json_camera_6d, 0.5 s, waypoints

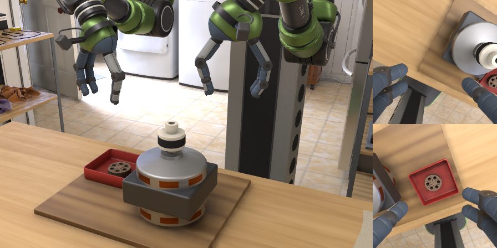R -176 -67 878, -1 92 39, -73 -27 62, 65, tips 0 -42 145, 12 41 146, -12 40 146. L 83 -67 764, 0 92 39, -100 -1 3, 66, tips 0 42 146, 12 -41 146, -12 -41 147. Base. Camera 504, 1 -92 -39
{"right": {"position": [-0.176, -0.067, 0.878], "rotation": [-0.680, 0.283, -0.677, -0.733, -0.273, 0.623], "gripper": 0.065, "thumb": [0.000, -0.042, 0.145], "index": [0.012, 0.041, 0.146], "middle": [-0.012, 0.040, 0.146]}, "left": {"position": [0.083, -0.067, 0.764], "rotation": [-0.036, 0.389, -0.920, -0.999, -0.015, 0.032], "gripper": 0.066, "thumb": [0.000, 0.042, 0.146], "index": [0.012, -0.041, 0.146], "middle": [-0.012, -0.041, 0.147]}, "base": [0.000, 0.000, 0.000]}

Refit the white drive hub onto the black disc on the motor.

{"done": true}
